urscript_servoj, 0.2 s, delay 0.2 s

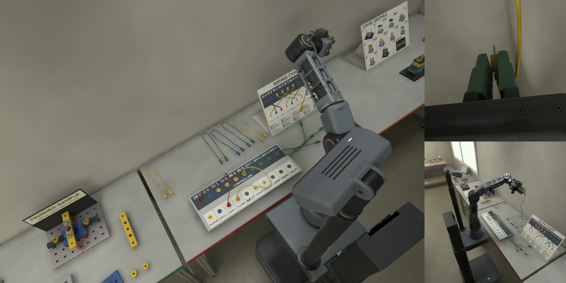R joints 14 -1 75 -62 73 66, 433 -252 672, 21 -91 -35, 98 21 3, 12. Torso joints 581. Base. Camera -132 478 1287, 55 -20 -81, -50 -85 -13
servoj([0.2369, -0.0166, 1.3032, -1.0752, 1.2677, 1.1550])
rq_move(223)
set_torso([0.581])
set_base([0.000, 0.000, 0.0000])

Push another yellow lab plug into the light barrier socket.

servoj([0.1930, -0.0202, 1.3077, -1.0777, 1.2712, 1.1584])
rq_move(255)
